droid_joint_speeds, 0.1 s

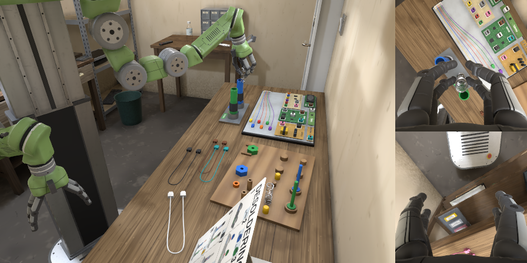R joints -15 -54 55 113 118 150 48, 272 -145 842, 0 0 -100, 9 100 0, 126, tips 18 -74 147, 18 74 147, -18 74 147, -18 -74 147. L joints 74 17 66 39 133 129 -132, 235 759 1020, 7 33 -94, 98 -19 1, 14, tips 19 15 147, 18 -15 147, -18 -16 147, -18 16 147. Torso joints 684. Base. Camera 959 -232 1427, -63 58 -51, 69 72 -3

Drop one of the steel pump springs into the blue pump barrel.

[0.01, 0.00, 0.00, 0.00, 0.00, 0.00, -0.01, 0.00, 0.000, 0.000, 0.000, 0.000, 0.000, 0.000, 0.000, 0.000, 0.000, 0.000, 0.000, 0.000, 0.26, 0.47, -0.34, -0.22, 0.08, -0.15, 0.12, 0.89, 0.000, 0.000, 0.000, 0.000, 0.000, 0.000, 0.000, 0.000, 0.000, 0.000, -0.012, -0.007, 0.000, 0.000, 0.000, 0.00]
